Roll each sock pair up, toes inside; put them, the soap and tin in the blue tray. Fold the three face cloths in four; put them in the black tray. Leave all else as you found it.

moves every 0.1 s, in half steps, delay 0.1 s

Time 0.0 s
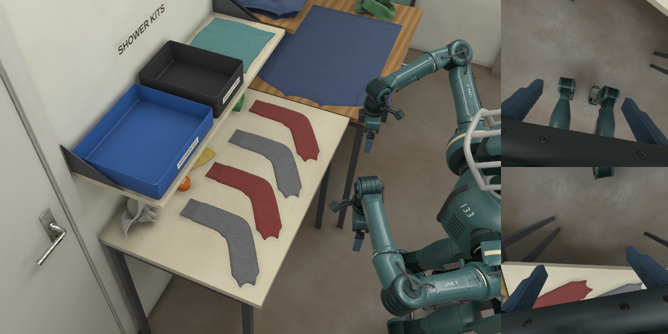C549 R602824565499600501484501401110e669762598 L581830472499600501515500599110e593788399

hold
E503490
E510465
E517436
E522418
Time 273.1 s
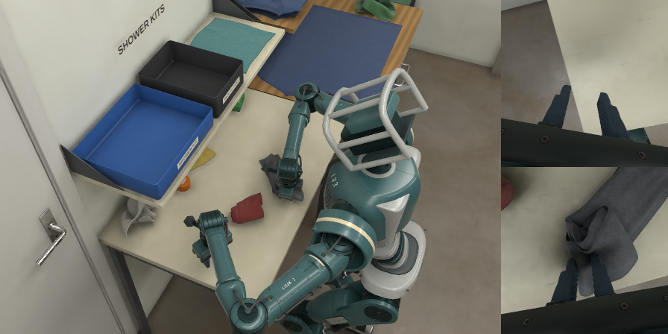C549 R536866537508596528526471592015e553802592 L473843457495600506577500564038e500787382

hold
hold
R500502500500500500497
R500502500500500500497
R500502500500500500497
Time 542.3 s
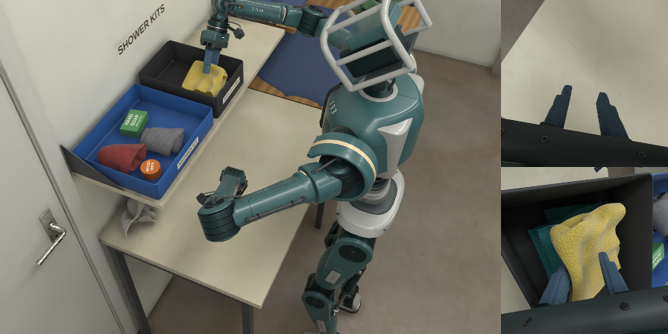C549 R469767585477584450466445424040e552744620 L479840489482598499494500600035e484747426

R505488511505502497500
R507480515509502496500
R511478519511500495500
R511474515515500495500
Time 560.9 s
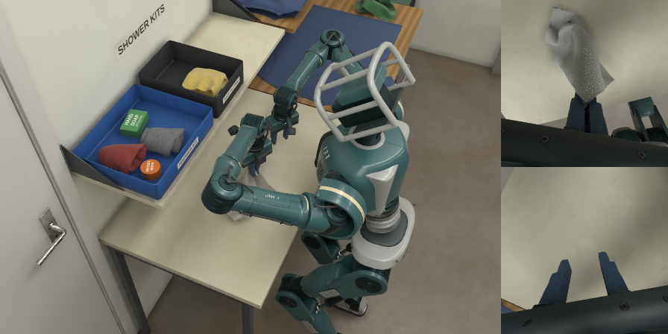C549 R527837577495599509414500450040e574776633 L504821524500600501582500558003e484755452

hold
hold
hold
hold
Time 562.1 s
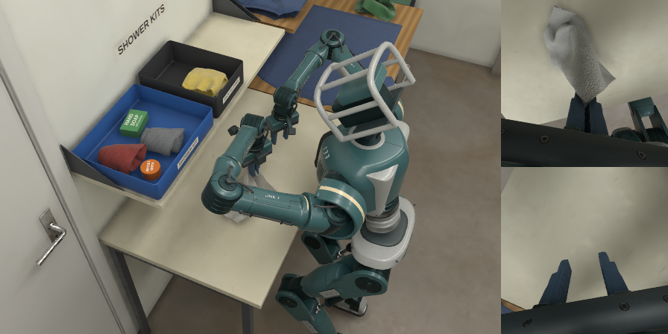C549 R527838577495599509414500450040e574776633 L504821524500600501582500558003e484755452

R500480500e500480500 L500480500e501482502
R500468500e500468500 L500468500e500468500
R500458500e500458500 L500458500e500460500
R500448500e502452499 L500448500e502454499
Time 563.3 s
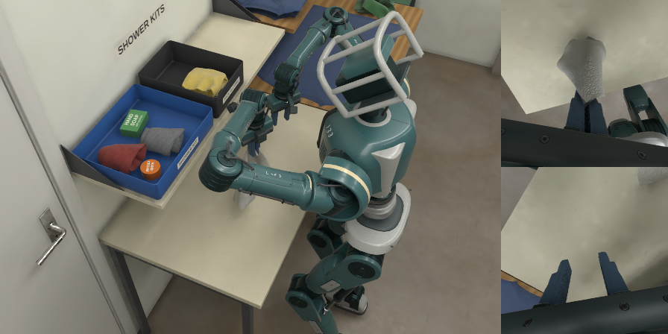C549 R527813577495599509414500450040e574753633 L505796524500600501582500558003e484733452

R500460500e500458500 L500460500e500458500
R500458500e500458500 L500458500e500460500
R500458500e500458500 L500458500e500460500
R500458500e500460500 L500458500e500460500
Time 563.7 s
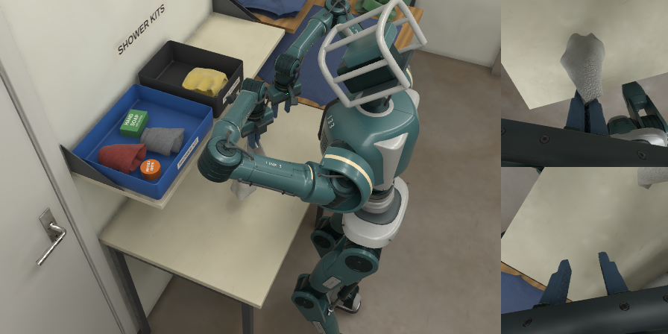C549 R527804577495599509414500450040e574744633 L505787524500600501582500558003e484724452

R500462500e500460500 L500462500e500460500
R500464500e500462500 L500464500e498462501
R500472500e498464501 L500472500e497462504
R500484500 L500484500
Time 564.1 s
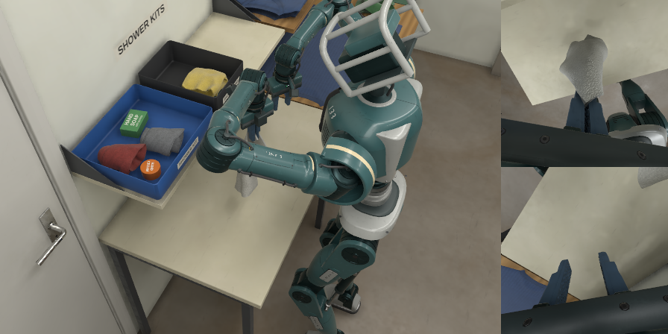C549 R527796577495599509414500450040e574736633 L505779524500600501582500558003e484716452

hold
hold
R500498500
hold
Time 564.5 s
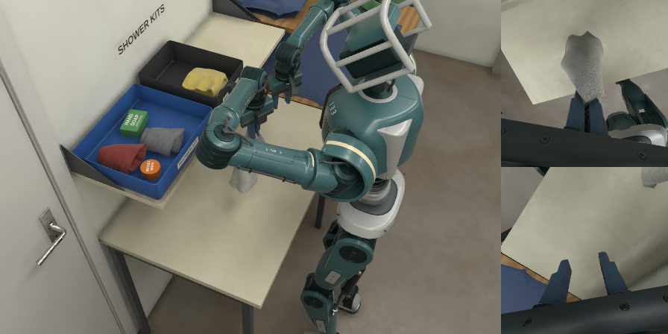C549 R527795577495599509414500450040e574733633 L505778524500600501582500558003e484713453

hold
hold
hold
hold
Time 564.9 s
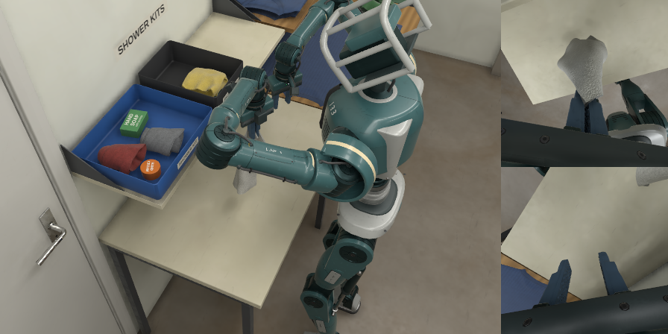C549 R527795577495599509414500450040e574733633 L505778524500600501582500558003e484713453

hold
hold
hold
hold
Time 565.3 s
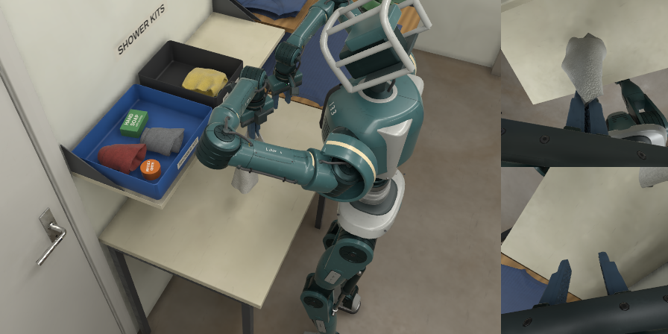C549 R527795577495599509414500450040e574733633 L505778524500600501582500558003e484713453

hold
hold
hold
hold
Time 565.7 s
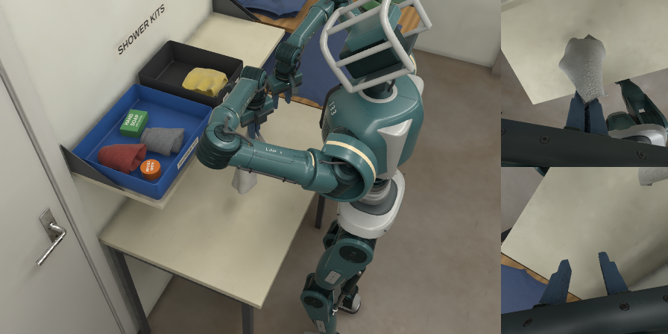C549 R527795577495599509414500450040e574733633 L505778524500600501582500558003e484713453

hold
hold
hold
hold
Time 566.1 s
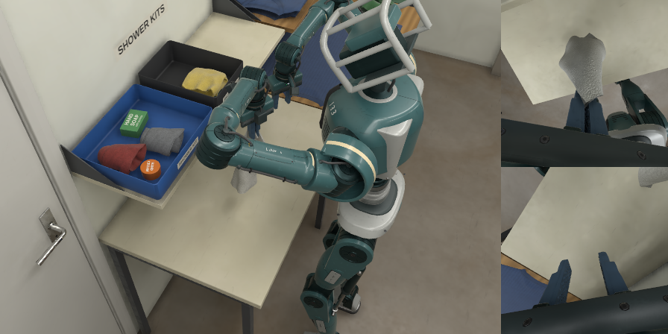C549 R527795577495599509414500450040e574733633 L505778524500600501582500558003e484713453

hold
hold
hold
hold
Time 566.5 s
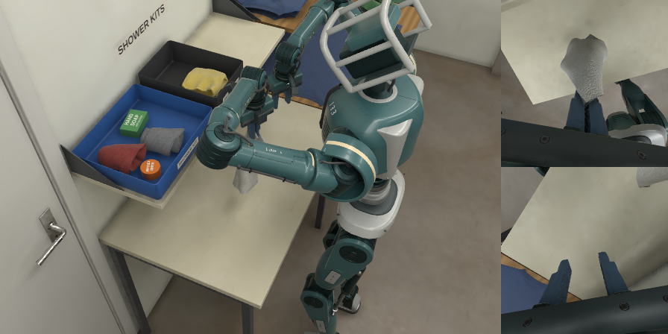C549 R527795577495599509414500450040e574733633 L505778524500600501582500558003e484713453

hold
hold
hold
hold
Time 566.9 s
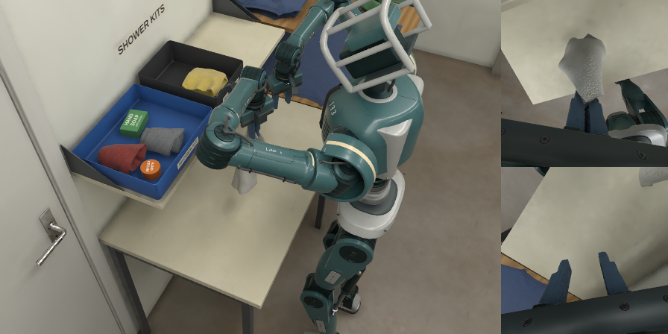C549 R527795577495599509414500450040e574733633 L505778524500600501582500558003e484713453

hold
hold
hold
hold
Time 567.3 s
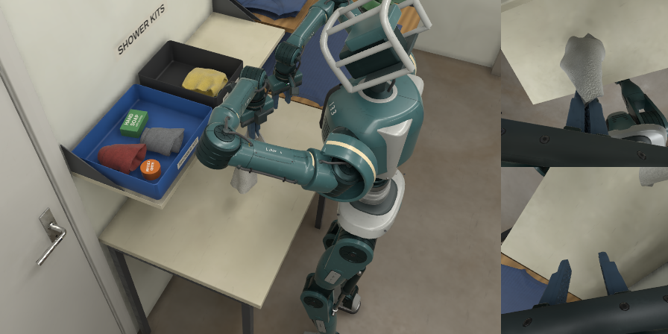C549 R527795577495599509414500450040e574733633 L505778524500600501582500558003e484713453

hold
hold
hold
hold
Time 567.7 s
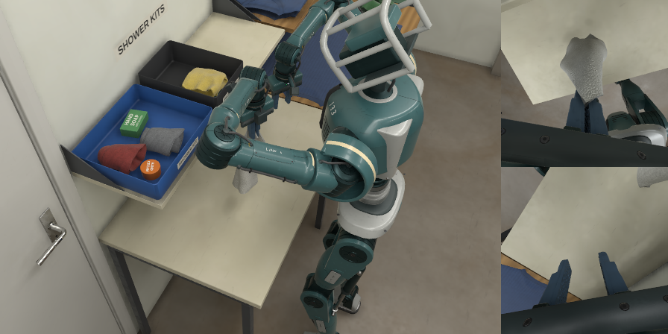C549 R527795577495599509414500450040e574733633 L505778524500600501582500558003e484713453

hold
hold
hold
hold
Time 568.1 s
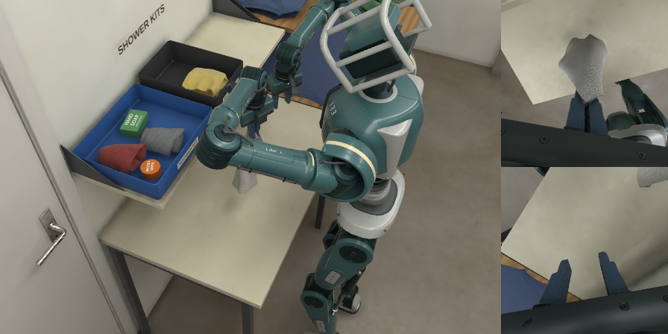C549 R527795577495599509414500450040e574733633 L505778524500600501582500558003e484713453

hold
hold
hold
hold
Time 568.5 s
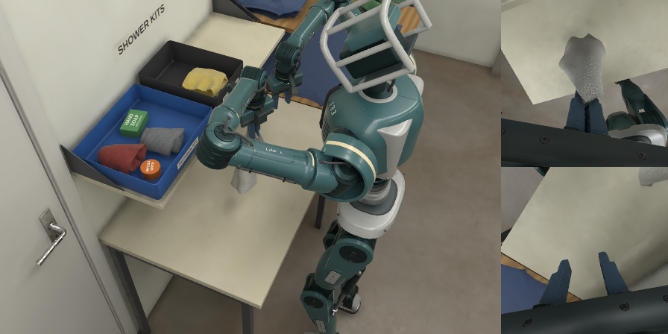C549 R527795577495599509414500450040e574733633 L505778524500600501582500558003e484713453

hold
hold
hold
hold
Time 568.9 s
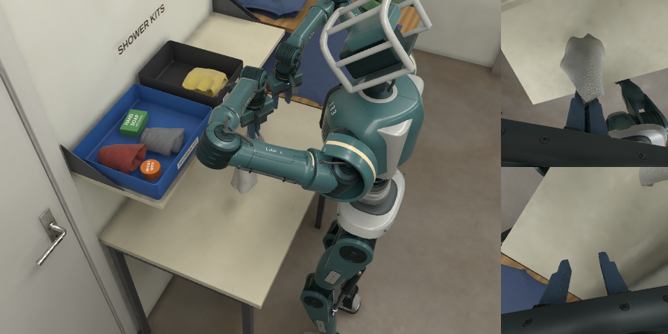C549 R527795577495599509414500450040e574733633 L505778524500600501582500558003e484713453

hold
hold
hold
hold
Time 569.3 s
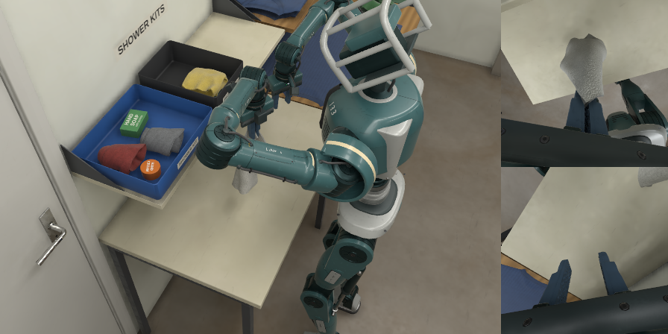C549 R527795577495599509414500450040e574733633 L505778524500600501582500558003e484713453

hold
hold
hold
hold
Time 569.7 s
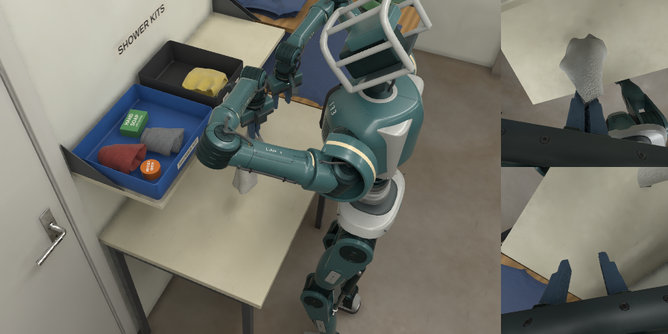C549 R527795577495599509414500450040e574733633 L505778524500600501582500558003e484713453

hold
hold
R500504500500494500508 L499502498500496500500
R499506498501488502500 L498504496500492500500
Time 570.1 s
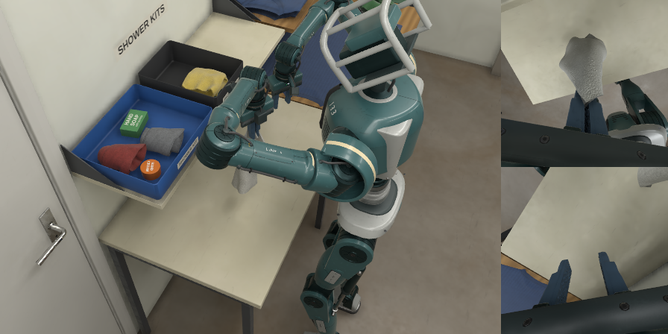C549 R527795577495599509414500449041e574733633 L505778524500600501582500558003e484713453

R498510496502480504500 L497506495499488498500
R500512496503474505500 L497506495499486498500
R500514496503472505500 L497506495500482500500
R500514496503472505500 L497506495498482501500
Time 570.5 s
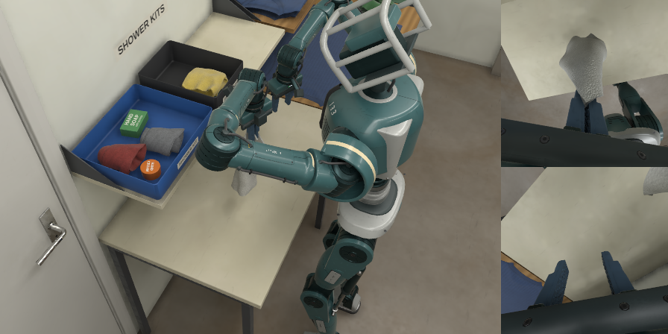C549 R527796576491599509421499438048e574734633 L504779523501600500577499564003e484713452

R497514495503472505500 L497506495498482501500
R497512495503472505500 L497508495500482500500
R498512496503472505500 L497508495500482500500
R499514494501472506500 L497506493500482500500
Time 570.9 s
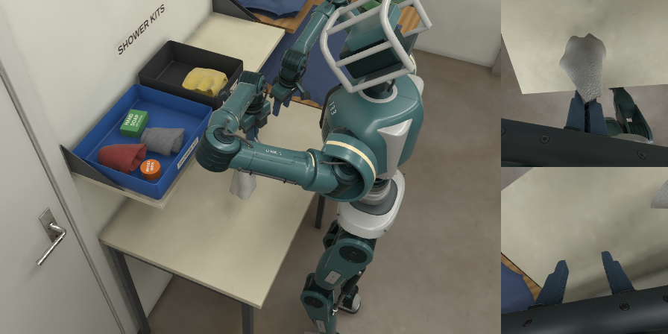C549 R527799575486599509436498423048e575736633 L504781522500600500567500574003e484713451

R499514494501472506500 L497506495500482500500
R500514496503472505500e505500502 L497506495500484500500e502494495
R498512496503472505500 L497508495500484500500
R497512495503472505500 L497508493501482502500
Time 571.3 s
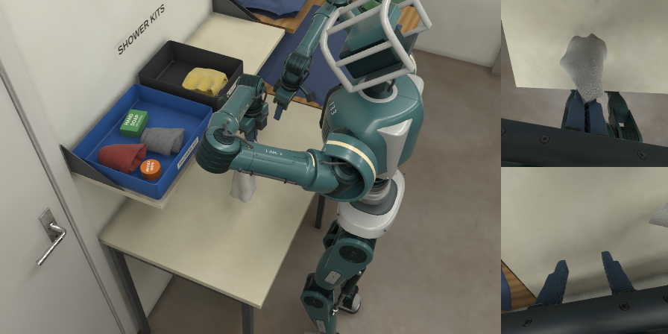C549 R526803574480598507456497410048e576738634 L503782521501600500556500583003e484713450

R499514494502472504500 L498508492500482500500
R499514494503472505500 L499506494500482500500
R499512494503472505500 L497506495500482500500
R499512494503472505500 L497506495498482501500
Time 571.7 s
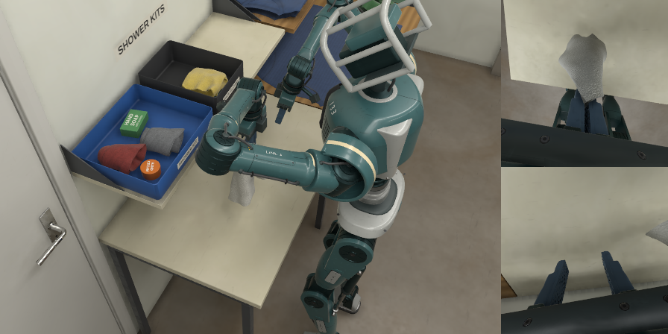C549 R526806573475597504476497403048e577739635 L503784519500600500545500589003e484713448

R498512492501472506500 L497508495498482501500
R498512490499472507500 L497508495500482500500
R497512488500472509500 L497508493500482500500
R496512486500472509500 L497508493500482500500
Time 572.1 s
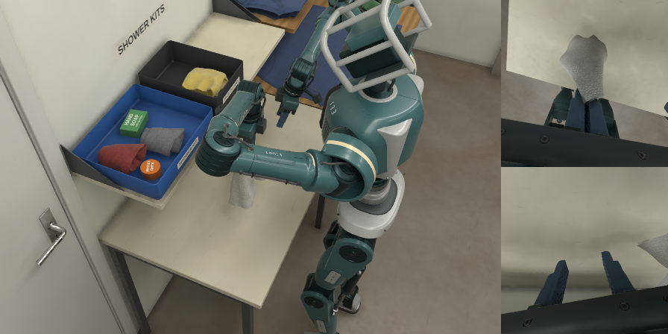C549 R526808571470595499497497400048e579741635 L502786518500600500533500595003e484713448

R498512486498472510500 L497508495500482500500
R495510485496474511500 L497508495500480500500
R493508481496474511500 L499508494500480500500e505494496
R493508479494474511500 L498508492500480500500
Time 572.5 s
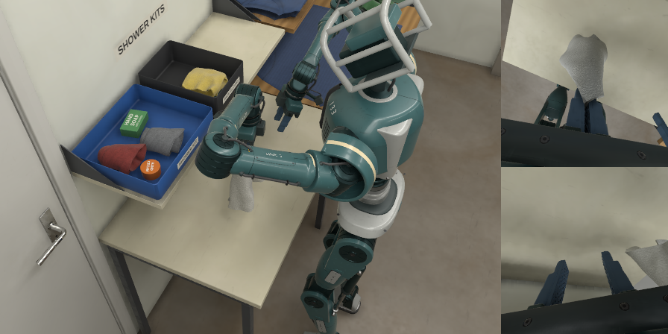C549 R525811568464593491517497401048e582743636 L501787517500600500519500598003e484714446

R494508477493476514500e508504503 L497508493500482500500
R494508477493476514500e510506502 L497510495500482500500e500500496
R493506475493476514500 L497510495498480501500e499500498
R493506475491476513500 L497510493498480501500e498502496
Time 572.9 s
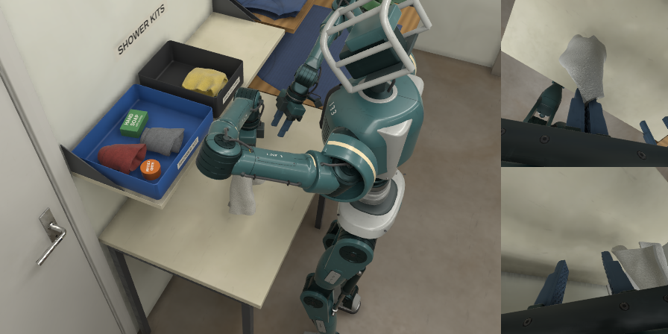C549 R523812563459589480535495407048e583745637 L501789515501600500505500600003e485713445

R493506475491476513500 L497510493500482500500e500502496
R491506476492476515500 L497510493500482500500
R493506475493476514500 L497510493500480500500
R494506477492476512500 L497510495500480500500
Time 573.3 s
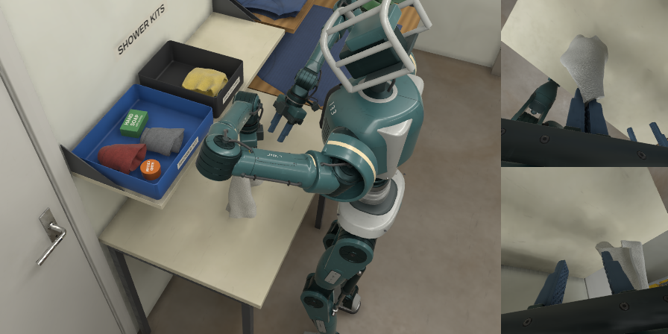C549 R521814558455583467552494415048e585747637 L500792514500600499491501600003e485713445

R493506475491476513500 L497508495500480500500
R494506477492476515500 L497508495500480500500
R495506476492476515500 L499510494501482502500
R495506476491476513500 L498510492501482502500
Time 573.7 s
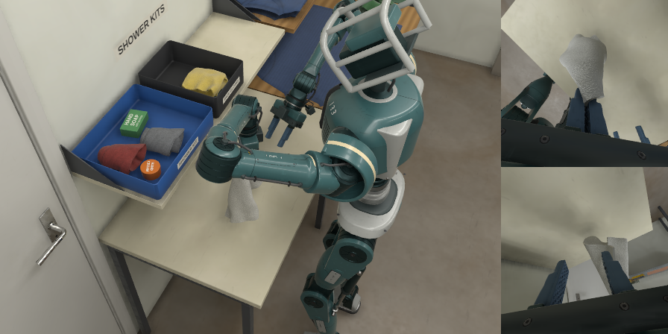C549 R520815552454576454567496426048e585749637 L500794513501600500477500597003e485714444

R494504474491476513500 L497510493500480500500
R495504476493478514500 L497510495500482500500
R495504480494482511500e478488495 L497508495500486500500
R498504486494486507500 L498504496500488500500
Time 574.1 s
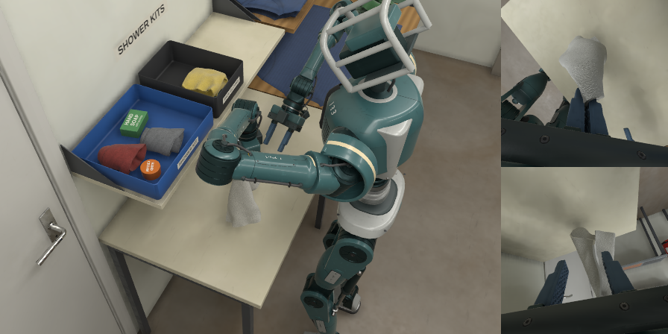C549 R519817547456569442579499439048e583750636 L499796511500600500464500593003e485715443

R497502495497492504500 L499502498
hold
hold
hold
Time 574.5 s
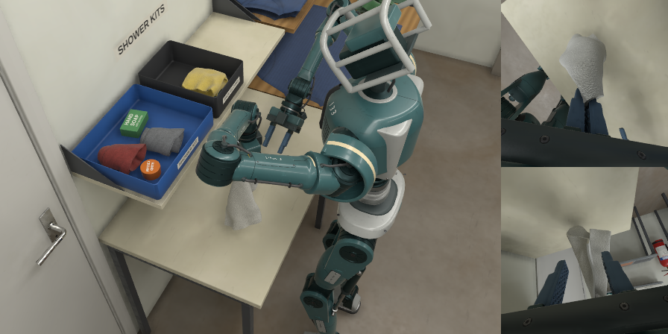C549 R519817546458567439582500443048e580747636 L499796511500600500461500592003e485715442

hold
hold
hold
hold
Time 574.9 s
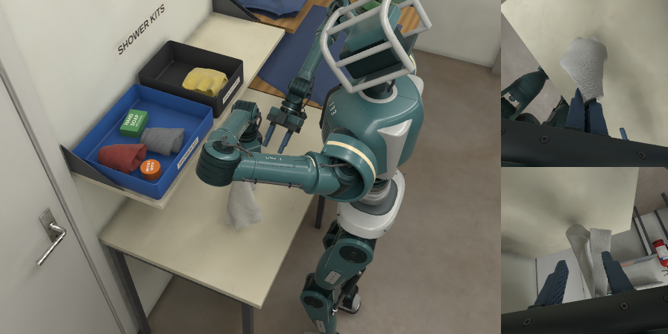C549 R519817546458567439582500443048e580747636 L499796511500600500461500592003e485715442

hold
hold
hold
hold
